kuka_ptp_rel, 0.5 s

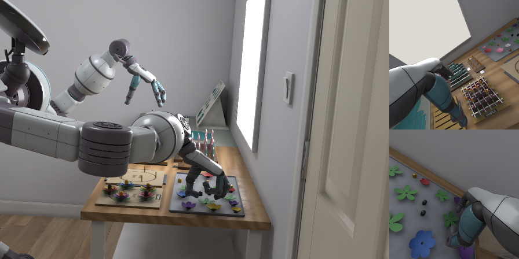R joints 122 30 -92 106 49 -82 84, 783 18 23, 0 0 -100, 100 -6 0, 28, tips 24 25 133, 25 92 135, 9 55 92. L joints 23 67 57 117 79 -101 7, 501 623 242, 0 0 -100, -100 0 0, 119, tips 21 14 152, 30 -130 154, 6 -130 154. Torso joints 276. Camera 742 -1548 538, -1 98 -18, 100 2 7

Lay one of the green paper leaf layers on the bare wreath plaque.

R: PTP_REL {A1 -0.83, A2 -0.09, A3 -0.26, A4 -0.22, A5 -0.91, A6 0.40, A7 0.23}
R: GRIP(28.7)
